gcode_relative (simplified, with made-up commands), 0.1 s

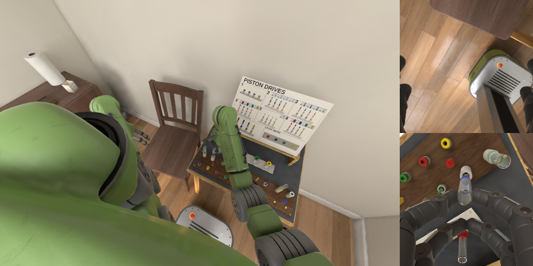R 457 120 139, 0 0 -100, 55 83 0, 10, tips 18 -14 147, 18 12 147, -18 6 146, -18 -6 146. L 259 504 185, 0 0 -100, 51 -86 0, 126, tips 18 74 147, 18 -74 147, -18 -74 147, -18 74 147. Base. Camera 95 35 822, 49 26 -84, 47 -88 0

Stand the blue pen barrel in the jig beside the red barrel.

T1 G91 G1 X2.7 Y-3.3 Z10.0 A0.0 B0.0 C0.0 S0.0
T1 M100 (thumb) 0.0 1.0 0.0
T1 M100 (index) 0.0 -2.0 -1.0
T1 M100 (middle) 0.0 -2.5 -1.4
T1 M100 (ring) 0.0 2.0 -1.0
